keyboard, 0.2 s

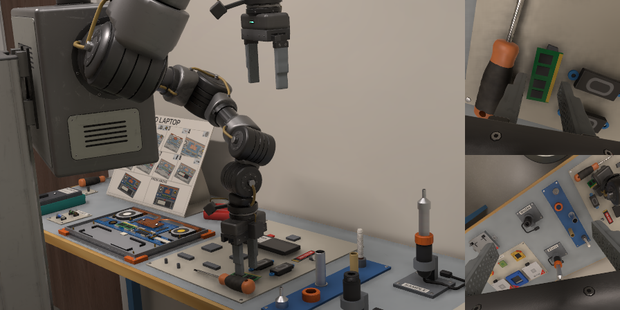R 54 165 1310, 0 100 0, -39 0 92, 110. L -8 620 1525, 0 100 0, 64 0 77, 38. Base. Camera 1457, -1 23 97, 100 6 0

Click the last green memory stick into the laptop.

L> f10 w1
